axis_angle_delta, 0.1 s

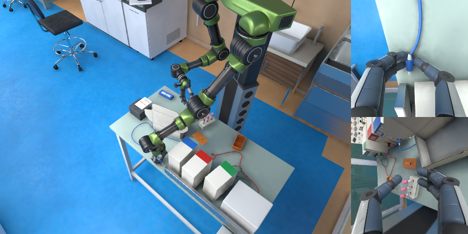R 261 -2 1045, 12 76 -64, 38 -63 -67, 30, tips 0 -24 145, 12 23 147, -12 23 146. L 556 250 877, 2 5 -100, -96 -27 -3, 14, tips 0 17 145, 12 -14 147, -12 -14 147. Base. Camera 738 992 2206, -23 -60 -77, -93 37 0

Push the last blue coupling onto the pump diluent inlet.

right position: 0.1 0.1 0.0; rotation: -0.41 0.91 0.06 0.1; thumb: 0.0 0.0 0.0; index: 0.0 0.0 0.0; middle: 0.0 0.0 0.0
left position: 0.1 0.1 -0.7; rotation: 0.04 -0.99 0.11 0.3; gripper: 0.0; thumb: 0.0 -0.4 0.0; index: 0.0 0.5 0.0; middle: 0.0 0.5 0.0
